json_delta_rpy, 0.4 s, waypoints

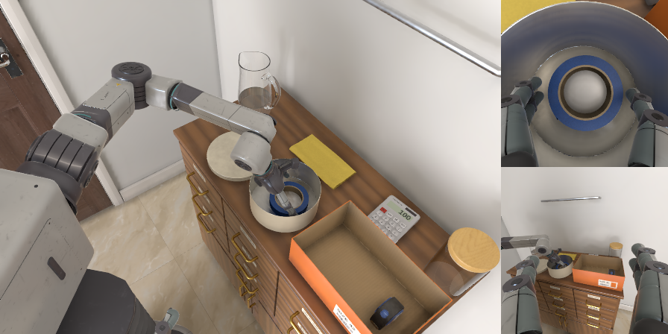R 422 -29 403, 48 87 -7, 88 -48 1, 126, tips 0 -75 146, 12 74 147, -12 74 147. L 480 482 39, 42 17 -89, 37 -93 0, 120, tips 0 69 146, 12 -68 147, -12 -68 147. Camera 503 -118 924, -13 60 -79, 98 19 -2

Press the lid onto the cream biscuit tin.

{"right": {"position": {"x": -0.2, "y": -0.1, "z": 0.1}, "rotation": {"roll": 0.1, "pitch": -0.1, "yaw": 0.0}}, "left": {"position": {"x": -6.8, "y": 4.1, "z": 77.6}, "rotation": {"roll": -0.3, "pitch": 0.3, "yaw": 0.2}, "grip": 0.72, "thumb": {"thumb_x": 0.0, "thumb_y": -12.6, "thumb_z": 0.1}, "index": {"index_x": 0.0, "index_y": 17.1, "index_z": 0.1}, "middle": {"middle_x": 0.0, "middle_y": 16.6, "middle_z": 0.1}}}
